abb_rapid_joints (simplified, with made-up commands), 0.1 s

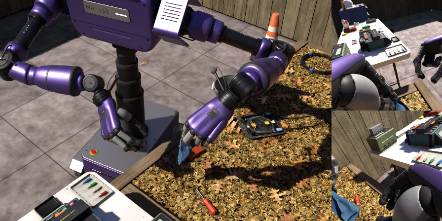R joints 74 5 -94 107 -152 50 -58, 502 373 788, -31 72 -62, 95 28 -15, 29, tips 27 55 217, 41 109 219, 11 111 219, -17 70 114, -37 68 102. L joints -42 63 57 123 102 -69 1, 478 591 870, -13 -39 -91, -96 27 2, 0, tips 24 -70 219, 42 -87 220, 11 -90 219, -18 -75 98, -39 -73 89. Torso joints 344. Camera 1665 1085 2066, -69 -35 -63, -45 89 0
T_ROB_R: MoveAbsJ [74.3,4.6,-94.2,107.0,-152.1,50.2,-57.7], v10, fine, tool0;
T_ROB_R: g_MoveTo 29.0;
T_ROB_R: Set_thumb [26.6,54.9,216.9];
T_ROB_R: Set_index [41.4,109.5,218.8];
T_ROB_R: Set_middle [10.9,110.8,218.8];
T_ROB_R: Set_ring [-17.2,70.4,113.7];
T_ROB_R: Set_little [-37.2,68.3,102.5];
T_ROB_L: MoveAbsJ [-42.0,63.2,57.4,123.2,102.3,-68.6,1.4], v10, fine, tool0;
T_ROB_L: g_MoveTo 0.0;
T_ROB_L: Set_thumb [24.5,-70.5,219.1];
T_ROB_L: Set_index [41.7,-87.4,219.6];
T_ROB_L: Set_middle [10.7,-90.3,218.8];
T_ROB_L: Set_ring [-17.8,-74.8,98.0];
T_ROB_L: Set_little [-38.9,-73.3,89.0];
Set_torso [343.7];

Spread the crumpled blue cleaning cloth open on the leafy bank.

T_ROB_R: MoveAbsJ [73.8,3.7,-93.6,105.4,-152.7,50.5,-56.9], v80, fine, tool0;
T_ROB_R: g_MoveTo 33.5;
T_ROB_R: Set_thumb [26.5,52.2,217.2];
T_ROB_R: Set_index [41.2,111.9,219.2];
T_ROB_R: Set_middle [10.9,112.1,219.8];
T_ROB_R: Set_ring [-17.3,70.7,115.4];
T_ROB_R: Set_little [-37.4,67.8,104.3];
T_ROB_L: MoveAbsJ [-43.1,62.0,58.6,126.8,95.5,-66.5,11.9], v150, fine, tool0;
T_ROB_L: Set_thumb [27.6,-94.0,211.5];
T_ROB_L: Set_index [39.3,-78.4,216.0];
T_ROB_L: Set_middle [10.2,-83.3,215.1];
T_ROB_L: Set_ring [-18.2,-75.3,97.5];
T_ROB_L: Set_little [-38.1,-73.2,89.0];
